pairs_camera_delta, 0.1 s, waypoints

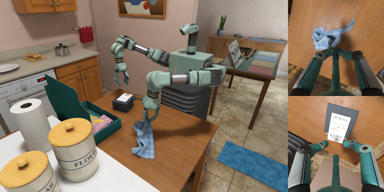R -148 -101 1245, 15 91 39, -74 -15 65, 45, tips 0 -31 147, 26 16 147, -26 15 147. L 20 124 901, -15 85 51, -35 -53 77, 0, tips 0 9 145, 5 2 146, -8 -5 147. Base. Camera 710, -1 -87 -50

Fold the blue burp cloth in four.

R: position x=+0 y=+0 z=-1 rotation rx=-0.2 ry=-0.3 rz=-0.1 grip=+1 thumb thumb_x=+0 thumb_y=+0 thumb_z=+0 index index_x=+1 index_y=+0 index_z=+0 middle middle_x=+0 middle_y=+0 middle_z=+0 | L: position x=-31 y=-10 z=+19 rotation rx=-0.1 ry=+2.2 rz=+1.6 grip=+39 thumb thumb_x=+0 thumb_y=-27 thumb_z=-19 index index_x=-34 index_y=+15 index_z=-34 middle middle_x=+35 middle_y=+21 middle_z=-34 | base forward=+0 left=+4 turn_left=+2.3
